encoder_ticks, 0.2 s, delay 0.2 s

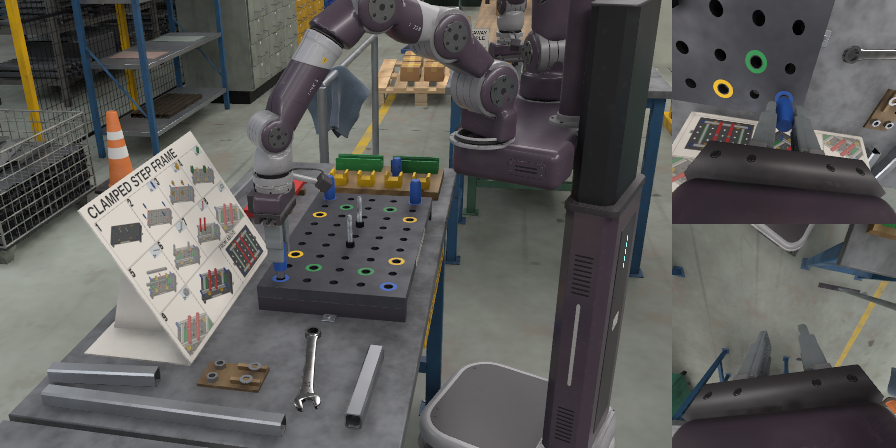R joints 48 1 18 130 0 31 0, 232 -380 180, 0 0 -100, 75 66 0, 40. L joints 63 45 9 87 0 39 -42, 271 597 83, 0 0 -100, -36 93 0, 24. Torso joints 720. Base. Camera -473 1485 643, 52 -75 -40, -83 -56 -3
2598,2064,2252,3526,2051,2397,2046,40,2762,2564,2153,3035,2052,2487,1572,24,720,0,0,2048

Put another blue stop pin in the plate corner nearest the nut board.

2599,2064,2252,3526,2051,2397,2045,40,2760,2581,2165,3032,2041,2457,1583,14,720,0,0,2048
